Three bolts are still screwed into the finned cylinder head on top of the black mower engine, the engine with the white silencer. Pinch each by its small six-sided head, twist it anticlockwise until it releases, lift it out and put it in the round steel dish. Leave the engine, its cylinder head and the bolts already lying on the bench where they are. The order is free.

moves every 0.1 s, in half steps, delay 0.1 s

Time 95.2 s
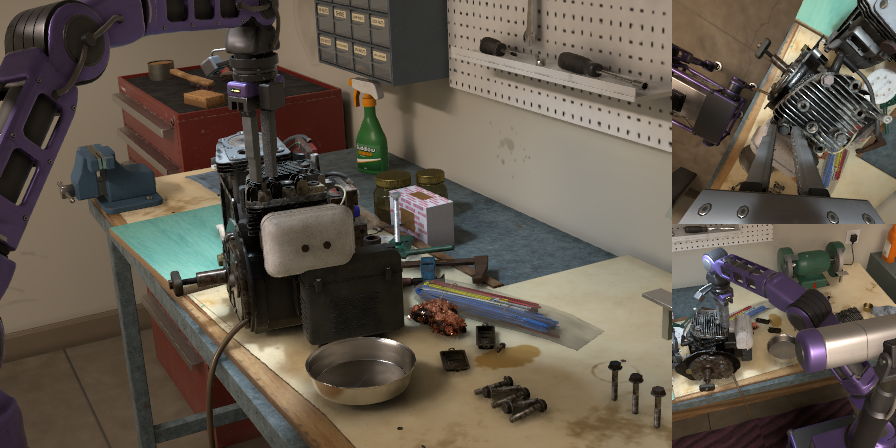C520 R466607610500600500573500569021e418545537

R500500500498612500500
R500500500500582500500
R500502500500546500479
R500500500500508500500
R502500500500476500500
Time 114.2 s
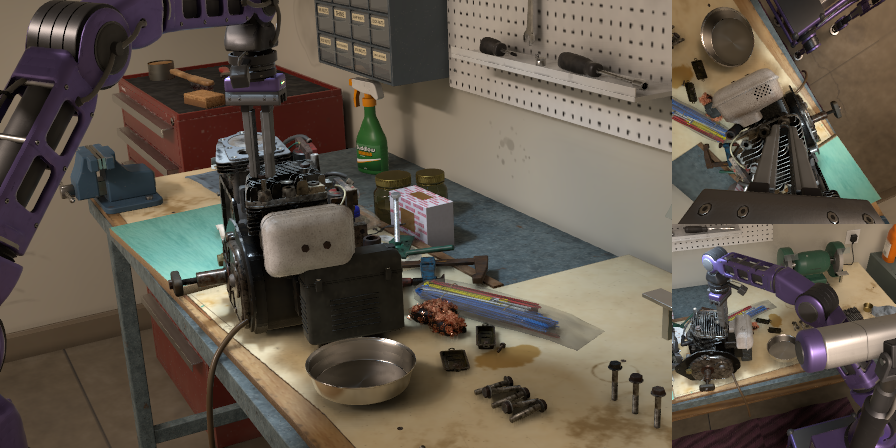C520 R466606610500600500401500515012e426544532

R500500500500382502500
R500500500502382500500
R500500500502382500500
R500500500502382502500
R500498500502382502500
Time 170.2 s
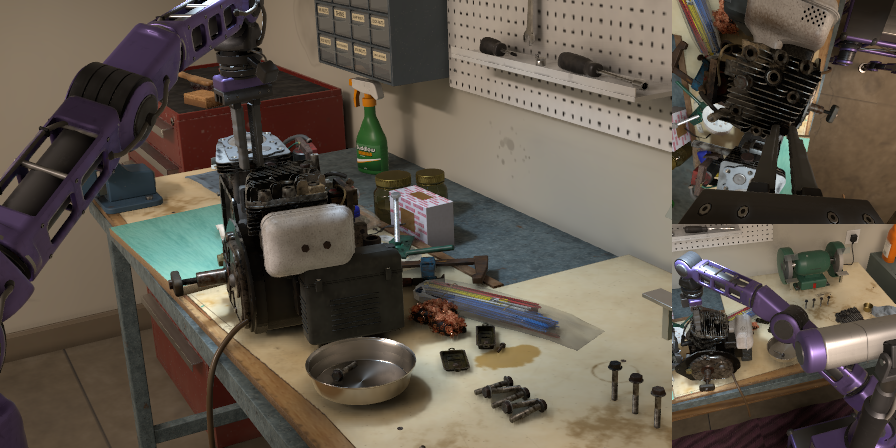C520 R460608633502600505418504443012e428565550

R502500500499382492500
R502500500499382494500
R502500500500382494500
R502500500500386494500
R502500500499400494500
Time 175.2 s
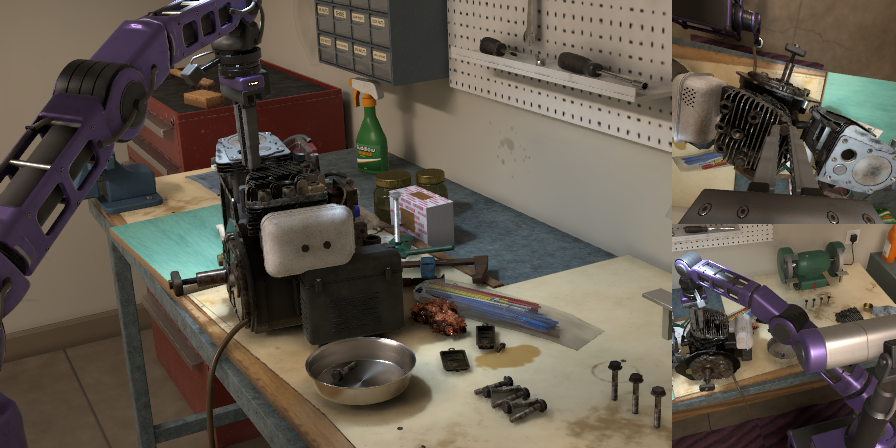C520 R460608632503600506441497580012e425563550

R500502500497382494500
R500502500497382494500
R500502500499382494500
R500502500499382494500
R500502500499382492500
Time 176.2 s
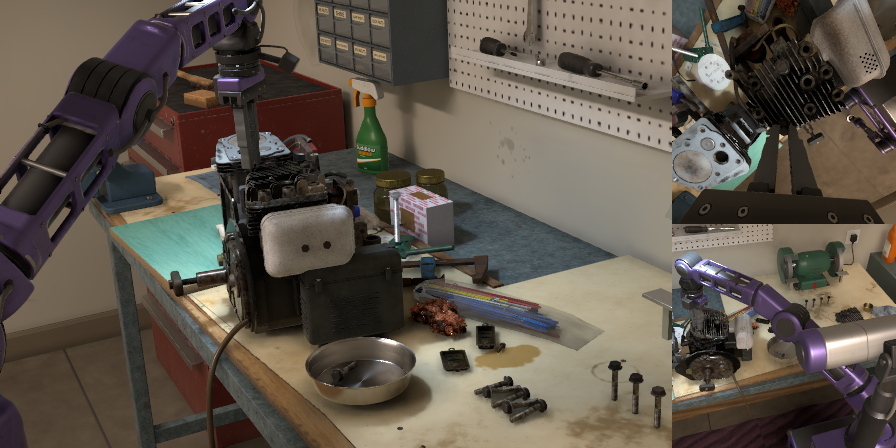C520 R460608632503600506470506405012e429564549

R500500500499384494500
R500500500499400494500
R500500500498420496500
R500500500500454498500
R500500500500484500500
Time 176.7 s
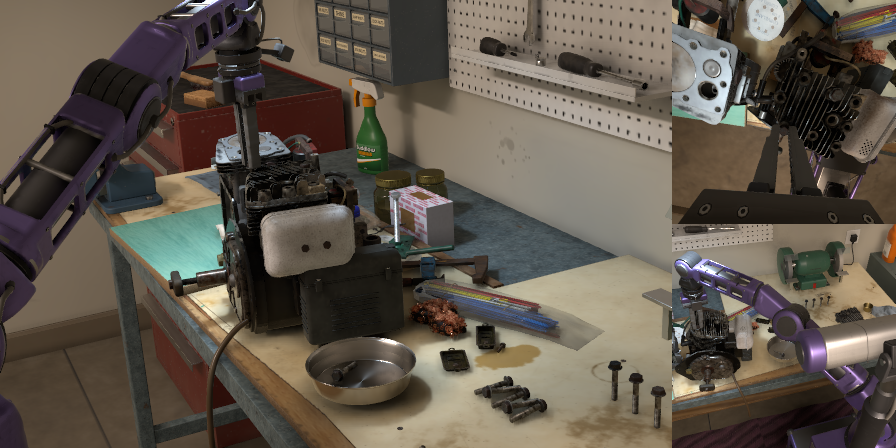C520 R460608632502600506556503417012e430565548

hold
hold
R500500500500532500510
R500500500502566502509e506496499
R500500500501592506500
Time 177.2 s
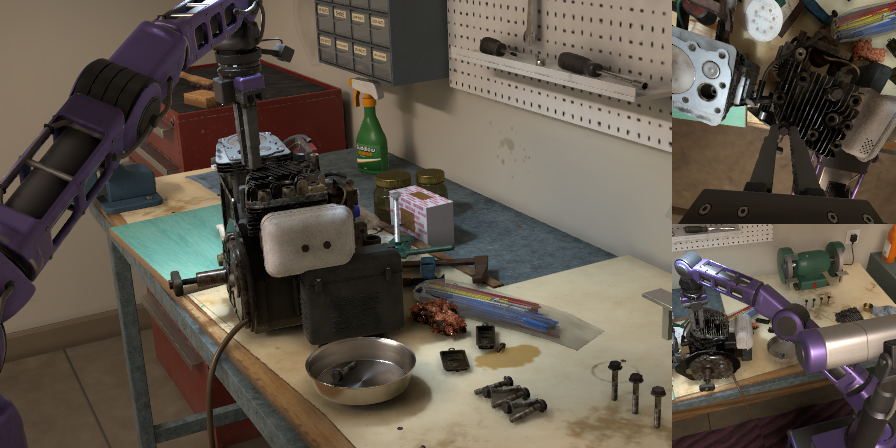C520 R460608633503600506544504410022e430565548

R502500498501608506500
R498500502501616506500
R500498500501618506500
R502500500501618506500
R498502500501618506500
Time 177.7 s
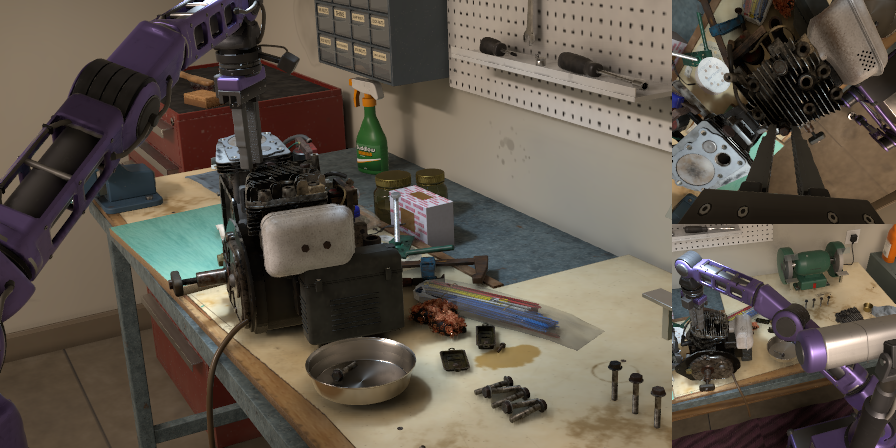C520 R460607632502600506447506416021e429565549

R498500500501618506500
R500498500501618506500
R502500500501618506500
R500500500501618506500
R500500500501618506500
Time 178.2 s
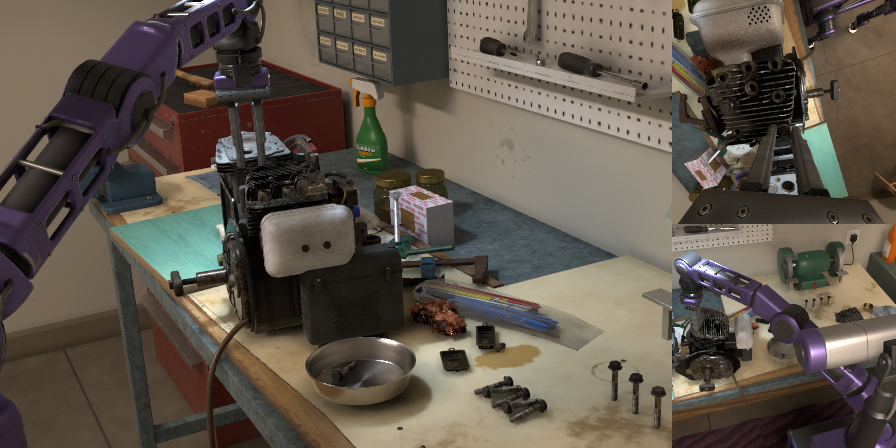C520 R460607632503600506400502509021e428564549

R500502500501618506500
R500500500501618506500
R500500500503618506500
R500500500503618506500
R500498498501618506500
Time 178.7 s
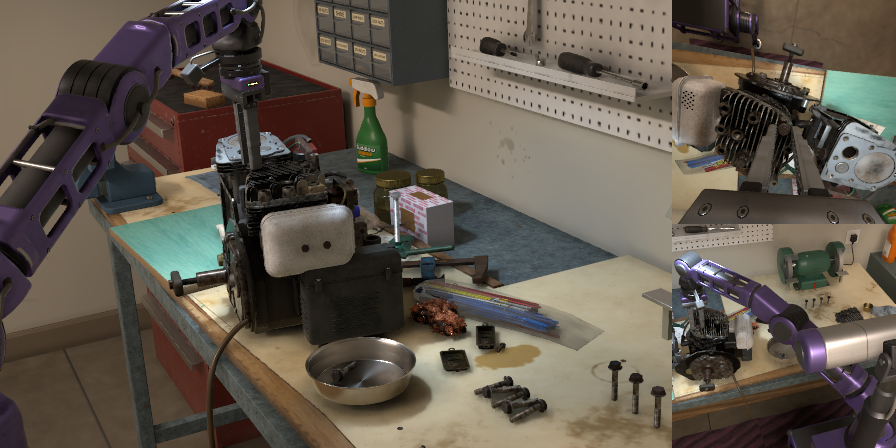C520 R460608632503600506463495593021e426564550

R500500502501618506500
R500502502501618506500
R500500500501618506500
R500502500501618506500
R500500500501618506500
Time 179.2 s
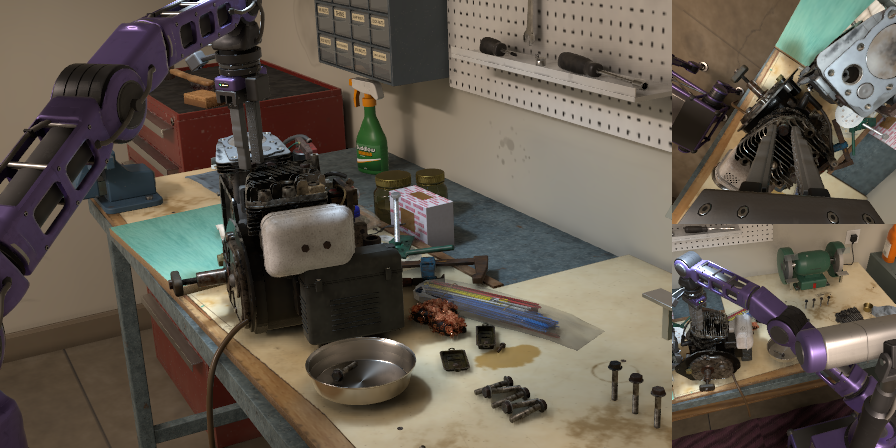C520 R460608633503600506566494575021e425564551

R500500500503612506500
R500500500502582504500
R500498498500546502479
R500502500500508500500
R500500500500476498500
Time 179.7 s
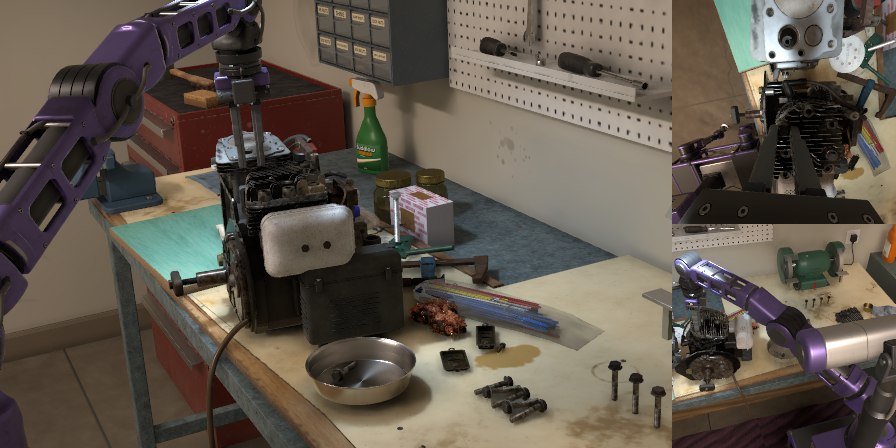C520 R460608633502600506599497512013e424564551

R500500500498434496500
R500500500499400494500
R500500500499384494500
R500502500499382494500
R502502500499382494500
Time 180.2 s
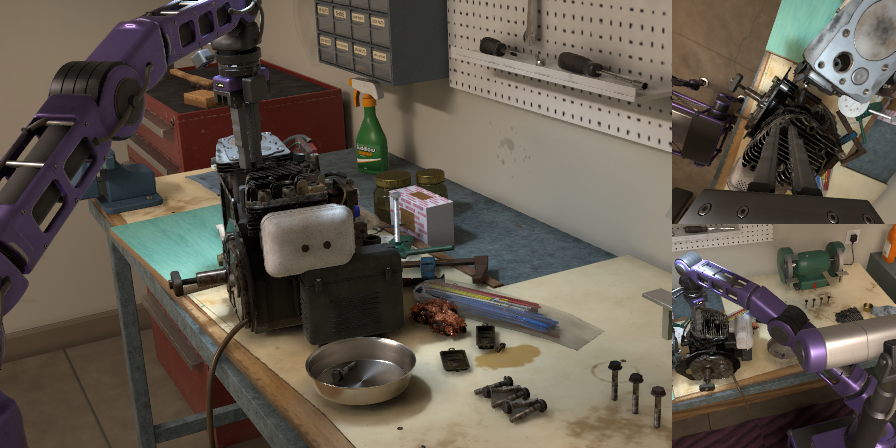C520 R460608632502600506563494578012e424563550

R502502500499382494500
R502502500499382492500
R500500500499382492500
R500502500499384492500
R502502500499382494500
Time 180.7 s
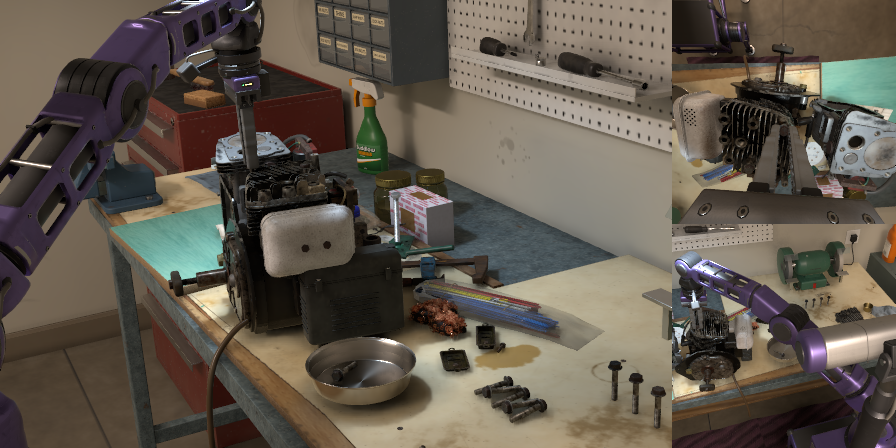C520 R460608632502600506459495591012e426563549

R502502500497382494500
R500500500497382494500
R500500500499382492500
R500500500499382494500
R500500500499382494500
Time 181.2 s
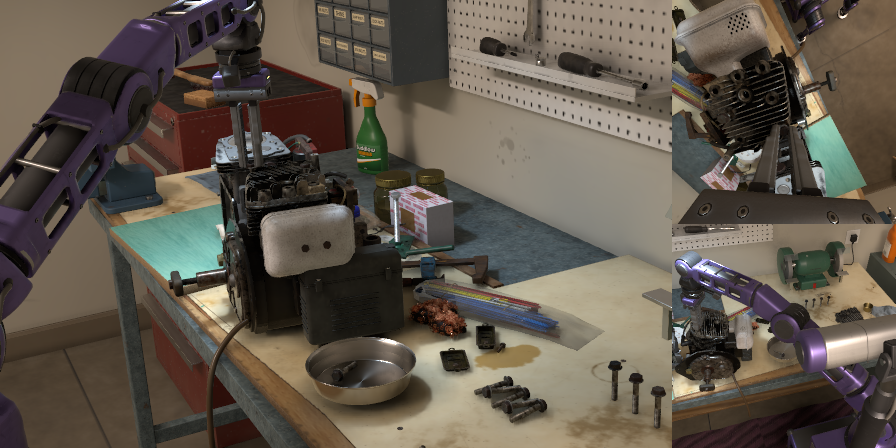C520 R460608632502600506400502505012e427563549

R500500500499382492500
R500500500499382492500
R500500500499382492500
R500500500499382494500
R500500500499382494500
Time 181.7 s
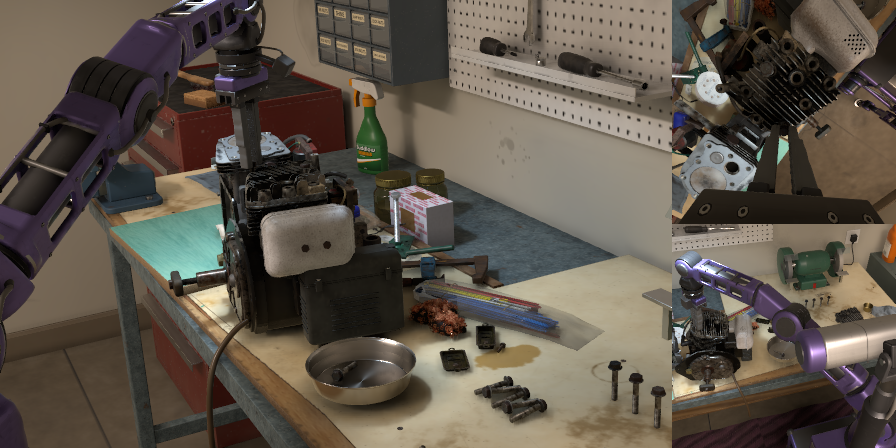C520 R460608632502600506450506414012e429564548

R500500500499382492500
R500500500499386492500
R500500500499398494500
R500498500498418496500
R500498500500454498500
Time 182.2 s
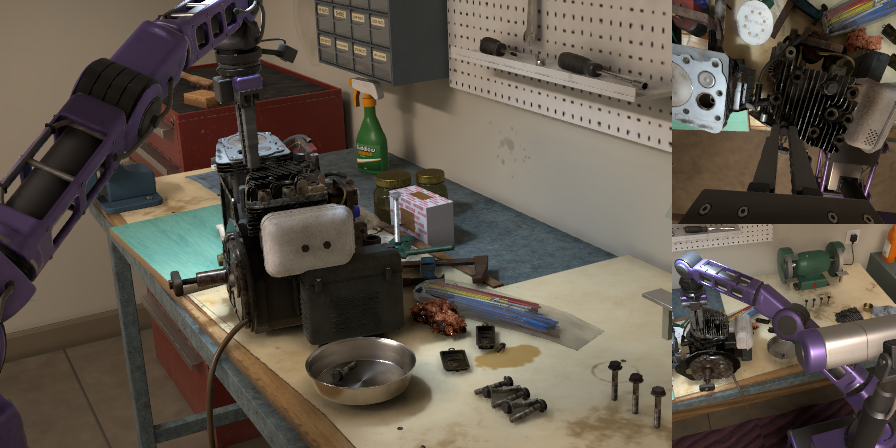C520 R460607633503600506547504412012e430565548

hold
R500498500500498500500
hold
hold
R500498500500532502510
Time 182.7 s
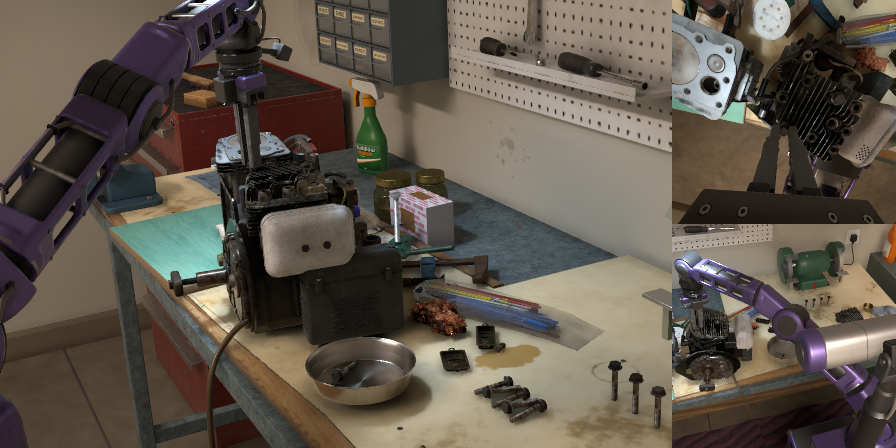C520 R460607633502600506558503419012e430565548

R500498500502566502509
R500500500502592504500
R500500498501608506500
R500502500501616506500
R498500500501618506500
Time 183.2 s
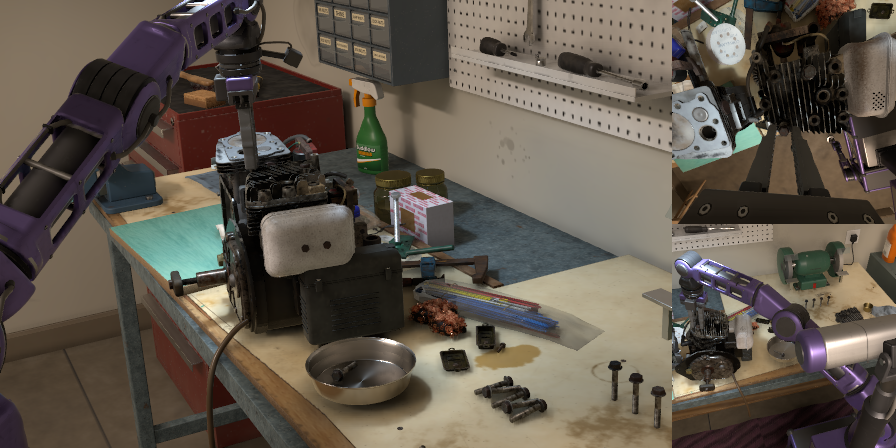C520 R460607633502600506488506401021e429565549

R500500500501618506500
R500500500501618506500
R500498500501618506500
R500500500501618506500
R500502500501618506500
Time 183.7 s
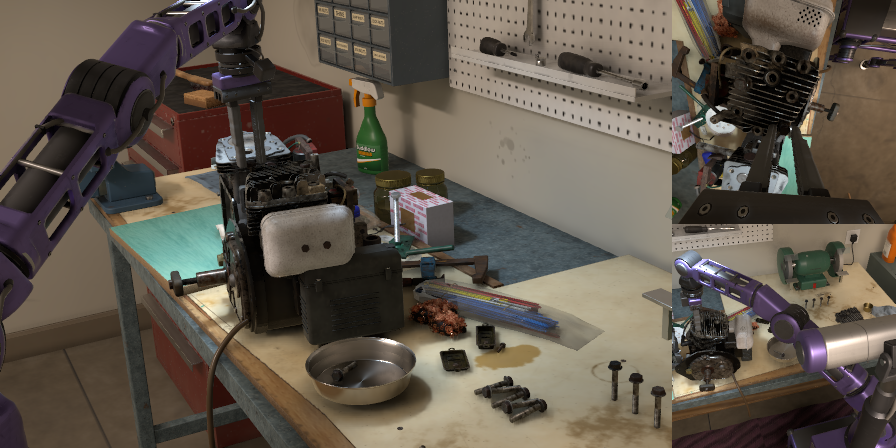C520 R460607632503600506406504466021e428564549

R500500500503618506500
R500500500501618506500
R500500500501618506500
R500502500501618506500
R500500500501618506500
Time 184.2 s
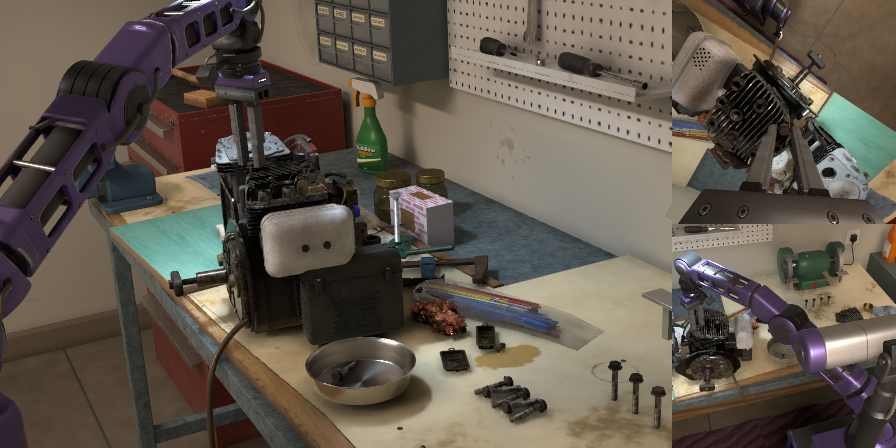C520 R460607633503600506427498568021e426564550

R500502500501618506500
R500500500503618506500
R500496500503618506500
R500500500501618506500
R500502502501618506500
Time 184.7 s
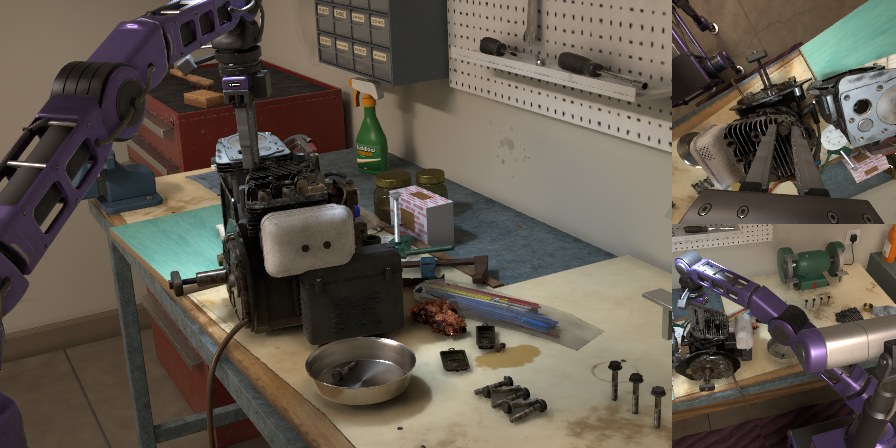C520 R460607633502600506528494596021e425564550

R500500500501618506500
R500500500501618506500
R500500500503612506500
R500500500502582504500
R500500500500546502479
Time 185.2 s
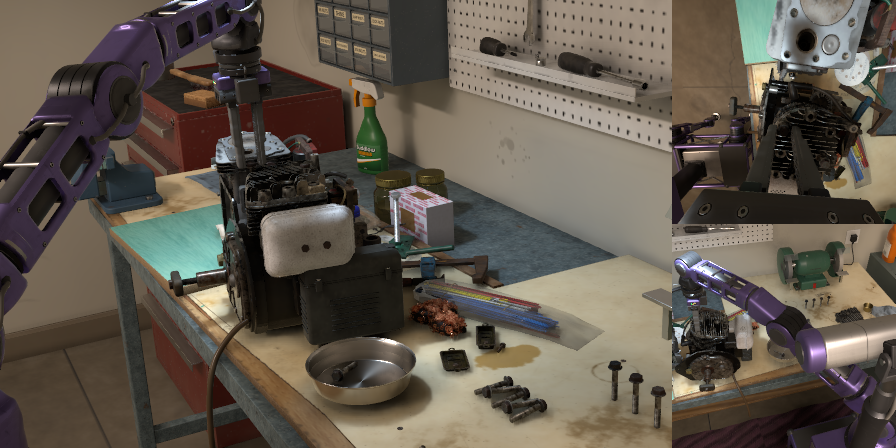C520 R460607632502600506597496524021e423564551

R500502500500508500500
R500498498500476498500
R500498498498434496500
R500500498499400494500
R502500498499386494500
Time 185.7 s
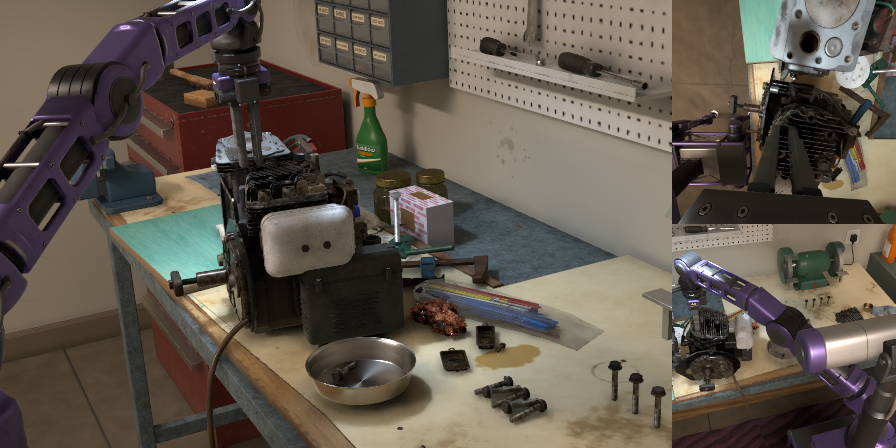C520 R460607633503600506590495544012e423564551

R502500498497382494500
R502500498497380492500
R502500500499382492500
R502500500499382494500
R502500500499382494500
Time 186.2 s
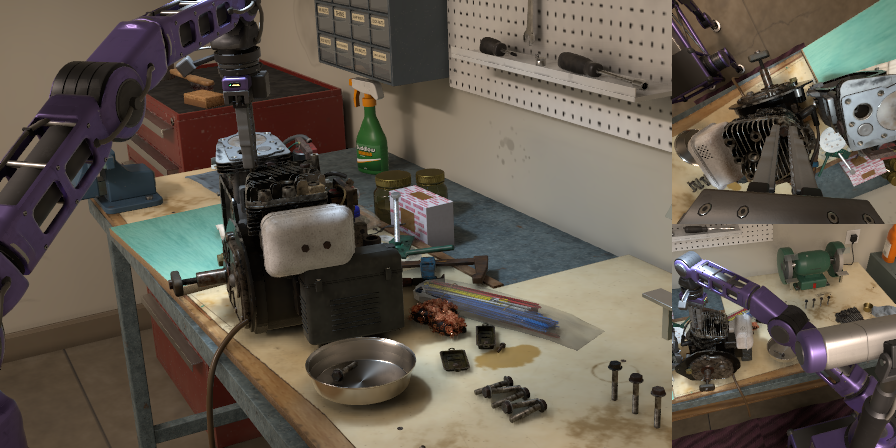C520 R459607632502600506513494599012e425564550

R502500500499382492500
R502500500499382492500
R502500502499382494500
R502500502499382494500
R502500502499382494500e510502495
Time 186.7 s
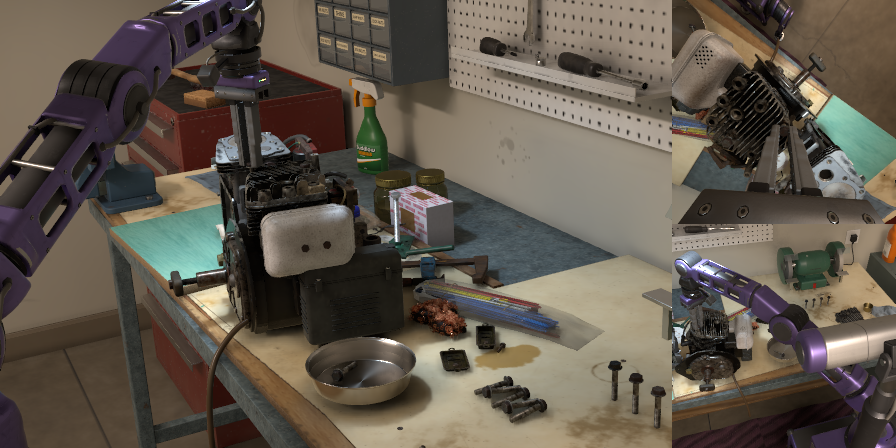C520 R460607632502600506412499547012e426564550

R502500502499382492500
R502500502499382494500
R500500502499382492500
R500500502499382492500
R500500502500382494500
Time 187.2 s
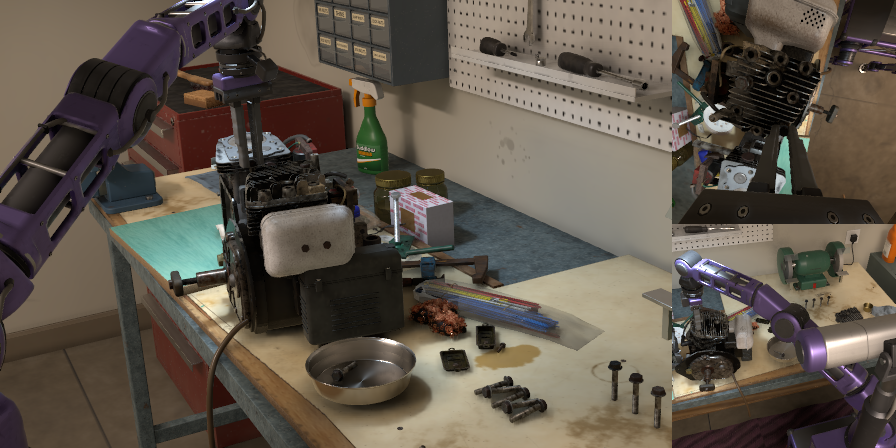C520 R460607632502600505412504453012e428564549

R500500502499382494500
R500500502499382494500
R498500502499382494500
R498500500500384494500
R498500500500400494500
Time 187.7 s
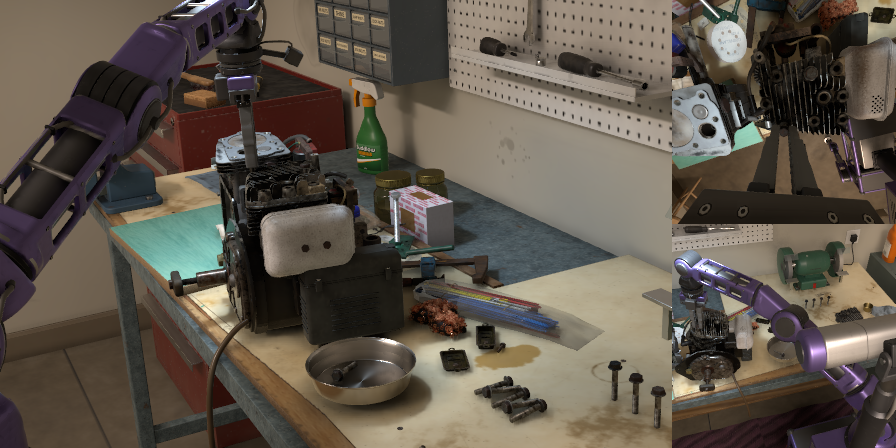C520 R460607632502600505513505401012e429566549

R498500500498420496500
R498500500498454498500
R498500498500484500500
hold
R498500498500500500500
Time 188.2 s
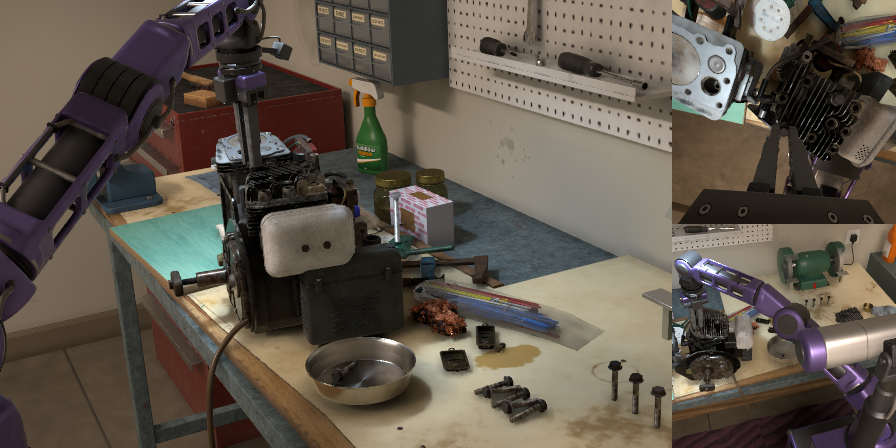C520 R460607633503600506558504419012e430564548

hold
hold
R498500500500532502510
R498500500502568504509
R500500500501594506500
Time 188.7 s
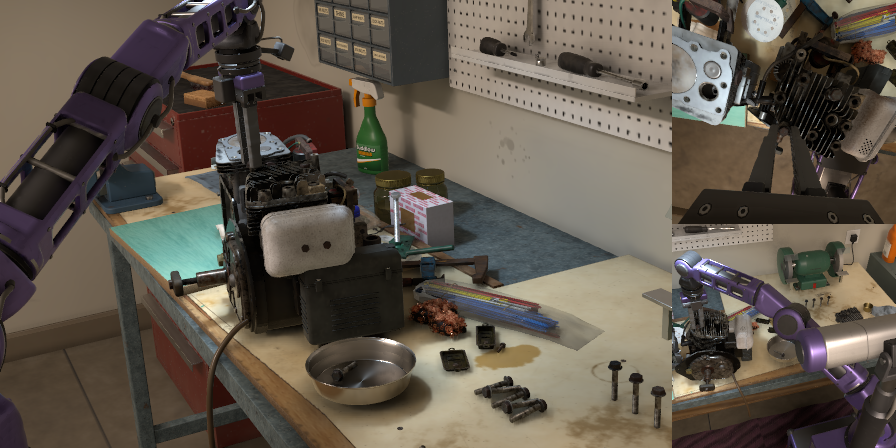C520 R460607633503600506545504411022e430564548

R502498498501610506500
R500500500501616506500
R500498500503618506500
R500500500503618506500
R500500500501618506500
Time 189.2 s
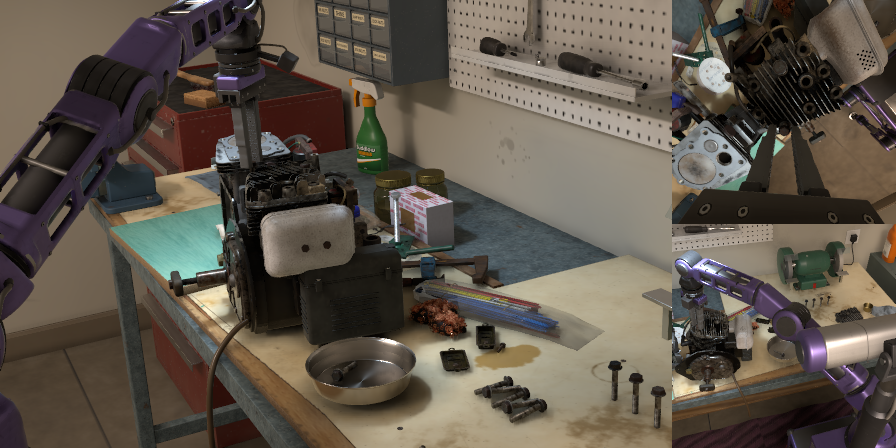C520 R460607633503600507446507416021e429563548

R500500500501618508500
R500502500501618508500
R500500500501618506500
R498500500501618506500
R500500500503618506500
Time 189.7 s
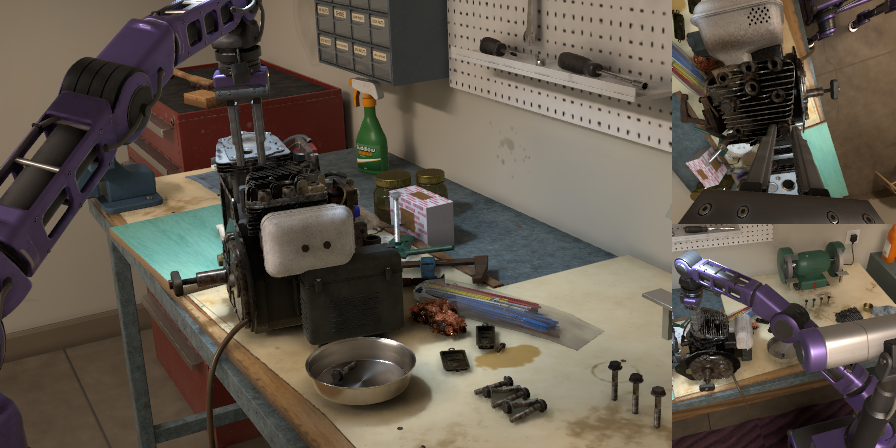C520 R460607633503600506400502510021e427563549

R502500500503618506500
R500500500501618506500
R500500500501618508500
R500500500503616506500
R500500500503616506500
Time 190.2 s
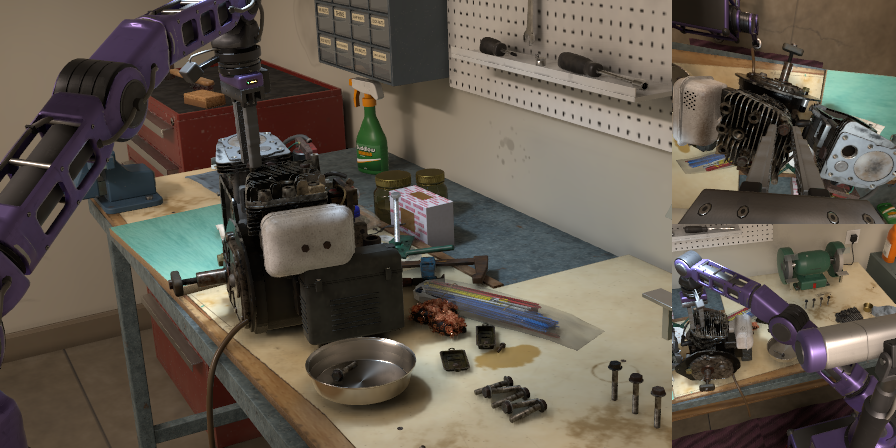C520 R460607633503600506463495593021e425563550

R498500500503618506500
R500500500501618508500
R500500500501618508500
R500502500501618506500
R500500500503618506500
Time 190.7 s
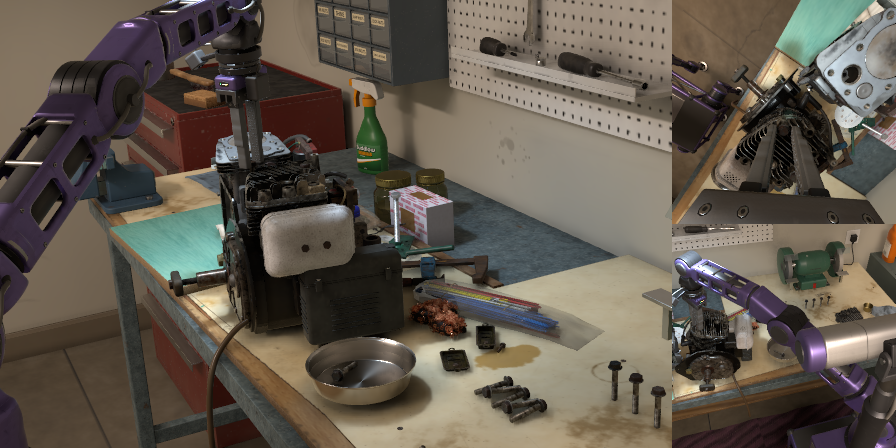C520 R460607633502600506566494575021e424563550

R500498502503612506500
R500500500502584504500
R500500500500546502479
R502500500500508500500
R500500500500476498500
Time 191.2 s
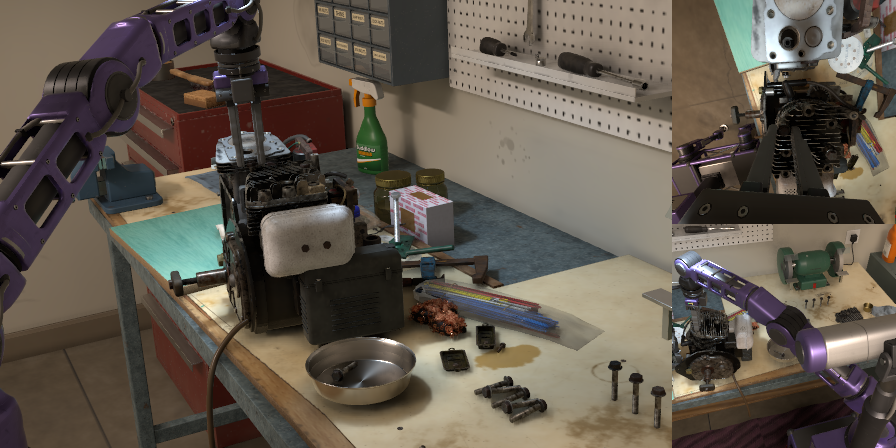C520 R460607632503600506599496512014e422563551

R500502500498434496500
R500502500498400496500
R502502500499386494500
R502502500499382492500
R502502500497382492500
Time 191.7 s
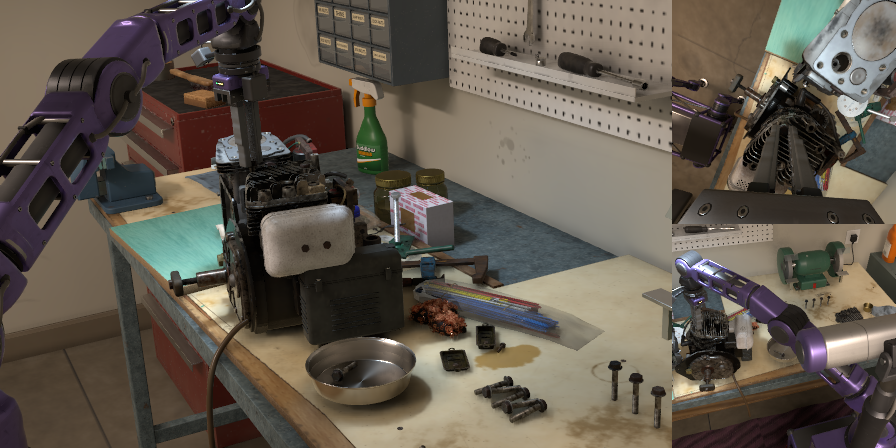C520 R460607632502600507563493577012e424562550

R502502500497382492500
R502502500499382492500
R502502500499382494500
R502502500497382494500e514508497
R502502500497382492500
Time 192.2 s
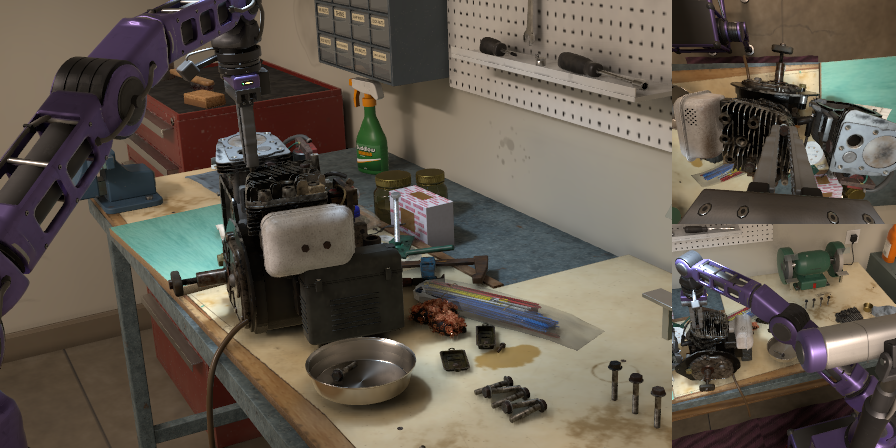C520 R460607632502600506459495591012e425562549

R502502500499382492500
R502502500499382492500
R502502500497382494500
R502502500497382492500
R502502502499384492500
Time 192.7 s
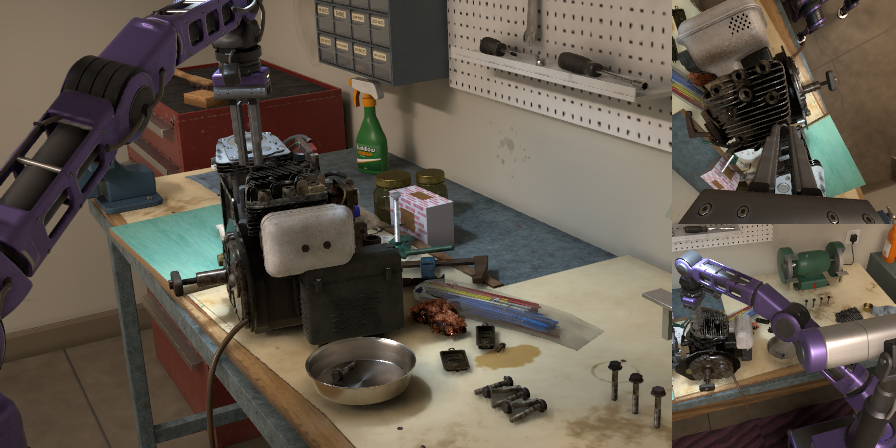C520 R460607632502600506400502505012e428563549

R502502500499382492500
R502502500499382492500
R502502500499382492500
R500502502497382492500
R500502500497382492500
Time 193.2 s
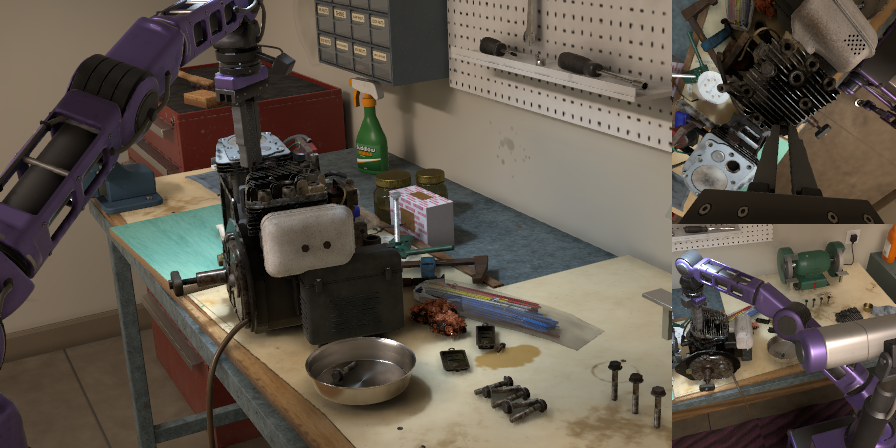C520 R460607632502600506450507414012e429563548

R500502500499382492500
R500500500499384494500
R500500500499400494500
R500500500498420496500
R500500500500454498500
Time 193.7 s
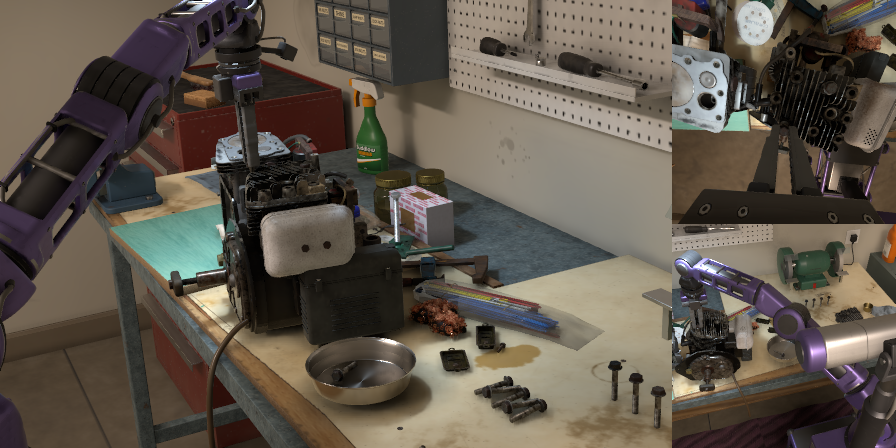C520 R460607633503600506546504411012e430564548

R500500500500484498500
hold
hold
R500500500500532502510
R500500500502566504509
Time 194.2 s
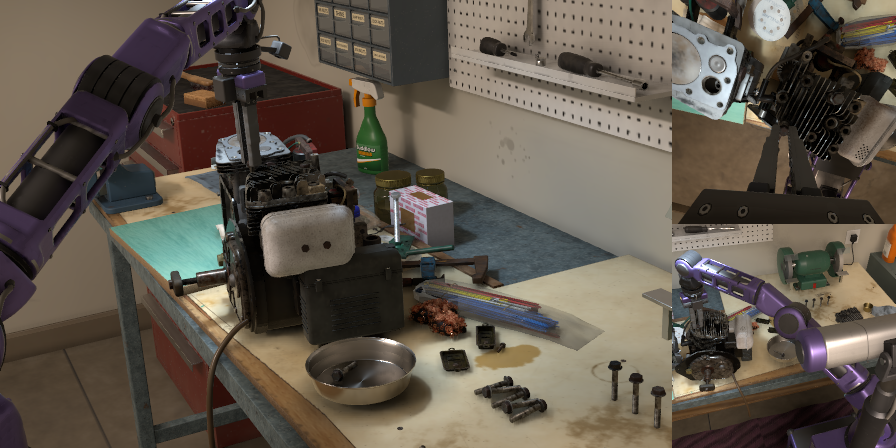C520 R460607633503600506556504417013e431564548

R500500502501592506500
R500498500501608506500
R498502502501616506500
R500500498501618506500
R500500500501618506500
